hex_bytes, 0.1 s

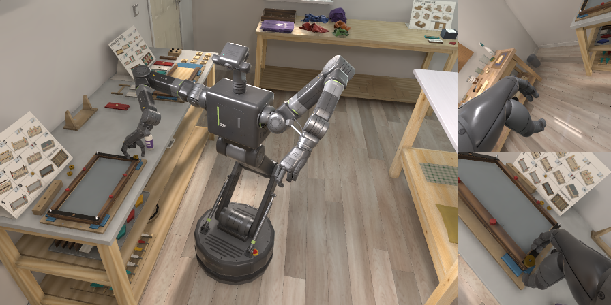R -453 1056 1319, 2 100 -7, -99 1 -15, 54, tips 15 12 125, 24 80 125, 6 81 125, -10 40 66, -21 39 59. L 221 848 925, 0 100 0, 75 0 66, 46, tips 15 -16 124, 24 -77 125, 6 -77 125, -10 -40 66, -22 -39 60. Base. Camera 1119, 1 62 79, 100 -1 0

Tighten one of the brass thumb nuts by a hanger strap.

7FE7FC7FF8198046329EB80081C8017FF8217FF8007DC8008008008008008008008088037FC800800800855800800800800800800800800800800800800800800800800800800
